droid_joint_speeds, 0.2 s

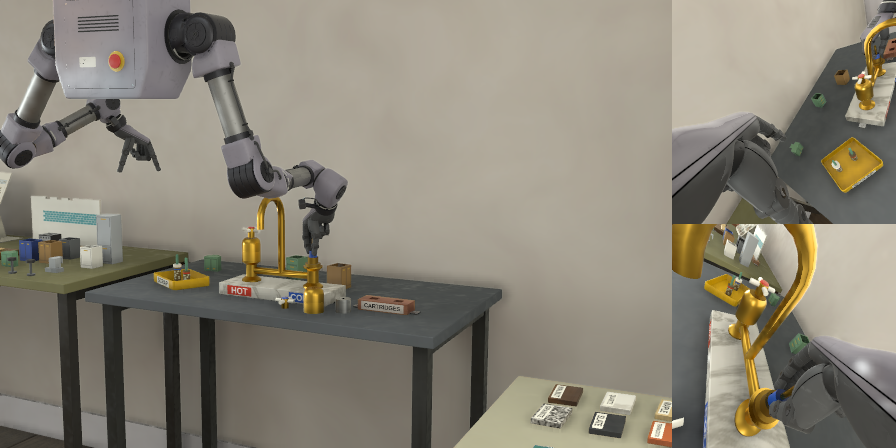R joints -1 16 93 46 -67 -53, 441 -285 145, 2 2 -100, 67 74 3, 15, tips 15 30 124, 22 59 125, 5 60 125, -12 43 56, -28 40 51. L joints -6 36 132 45 -80 -5, 414 304 358, 0 0 -100, -85 53 0, 71, tips 15 12 123, 26 -105 125, 5 -44 74, -11 -40 66, -27 -38 59. Torso joints 713. Base. Camera -1669 -1406 561, 89 44 -14, 44 -90 0

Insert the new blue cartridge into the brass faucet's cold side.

[0.00, 0.00, 0.00, 0.00, 0.00, 0.00, 0.83, 0.000, -0.015, -0.003, 0.001, 0.012, 0.001, 0.000, 0.012, 0.001, 0.000, 0.000, 0.000, 0.000, 0.000, 0.000, 0.00, 0.00, 0.00, 0.00, 0.00, 0.00, 0.26, 0.000, 0.000, 0.000, 0.000, 0.000, 0.000, 0.000, 0.000, 0.000, 0.000, 0.000, 0.000, 0.000, 0.000, 0.000, 0.000, 0.000, 0.000, 0.00]
